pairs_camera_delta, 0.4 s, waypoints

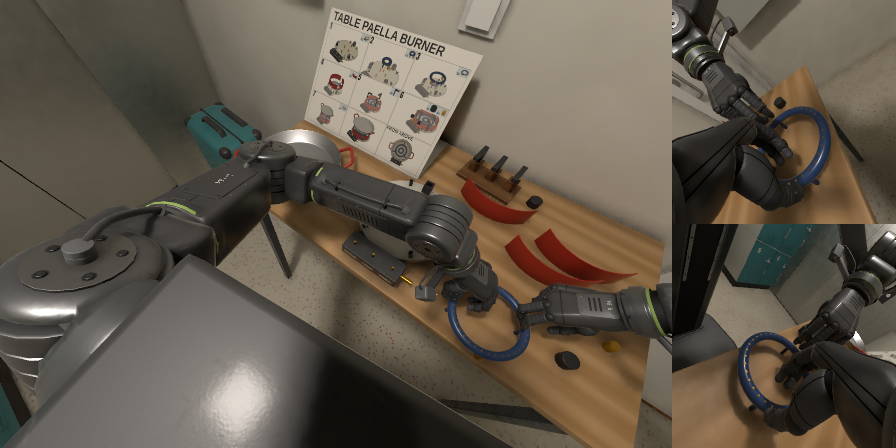R 349 174 446, 0 54 84, -94 -28 18, 30, tips 13 18 104, 20 60 105, 5 60 105, -8 34 56, -18 33 50. L 225 136 472, 0 53 85, -94 -28 18, 30, tips 12 -18 104, 20 -61 105, 5 -61 105, -8 -34 55, -18 -33 50. Base. Head 29 58. Camera 542, 0 -54 -84

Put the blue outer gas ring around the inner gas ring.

R: position x=+0 y=+26 z=+40 rotation rx=+0.5 ry=-0.3 rz=-0.4 grip=+1 thumb thumb_x=+0 thumb_y=+0 thumb_z=+0 index index_x=+0 index_y=+0 index_z=+0 middle middle_x=+0 middle_y=+1 middle_z=+0 ring ring_x=-1 ring_y=+0 ring_z=-1 little little_x=+0 little_y=+0 little_z=+0 | L: position x=-1 y=+26 z=+38 rotation rx=-0.5 ry=+0.2 rz=+0.5 grip=-1 thumb thumb_x=+0 thumb_y=+0 thumb_z=+0 index index_x=+0 index_y=+0 index_z=+0 middle middle_x=+0 middle_y=+0 middle_z=+0 ring ring_x=+0 ring_y=+0 ring_z=+0 little little_x=+0 little_y=+0 little_z=+0 | base forward=+0 left=+0 turn_left=+0.0
